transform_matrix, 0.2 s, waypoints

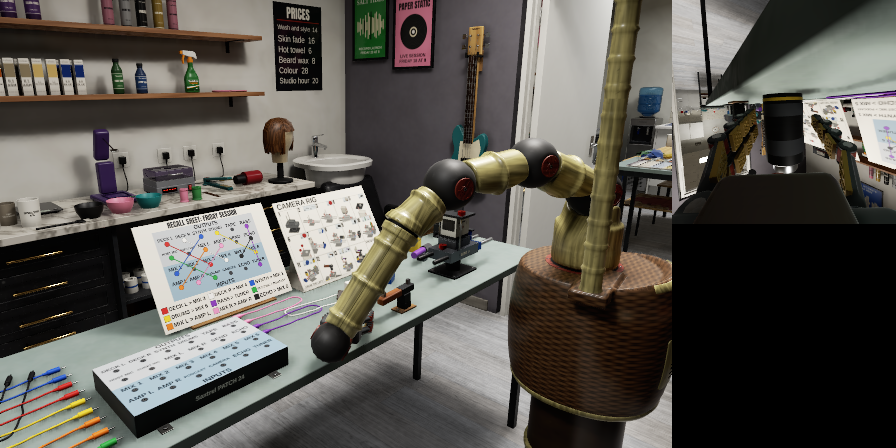R 487 406 44, 47 -84 -26, 87 48 0, 82. Base. Camera -240 1340 629, 61 -74 -27, -77 -64 -1
matrix: -0.125 0.875 0.468 0.487 0.227 0.484 -0.845 0.406 -0.966 0.001 -0.260 0.044; gripper: 0.082
base: 0.000 0.000 0.000

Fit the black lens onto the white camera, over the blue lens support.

matrix: -0.121 0.875 0.469 0.486 0.233 0.484 -0.844 0.406 -0.965 0.007 -0.262 0.043; gripper: 0.046
base: 0.000 -0.001 0.000
